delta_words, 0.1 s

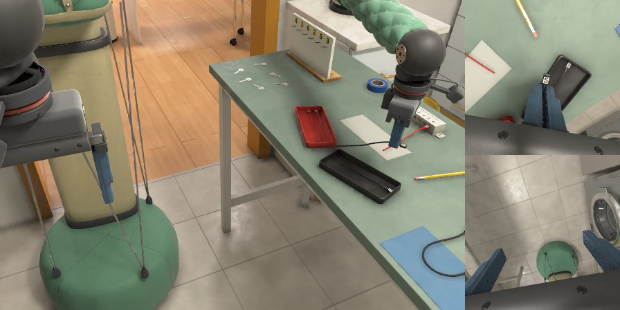R -198 327 340, 0 100 0, -94 0 -34, 110. L 362 552 772, 0 100 0, -51 0 -86, 4. Camera 660, 0 61 79, 100 0 0

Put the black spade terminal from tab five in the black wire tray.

R right 0 L left 27 down 9 near 41 cw 12 close 4
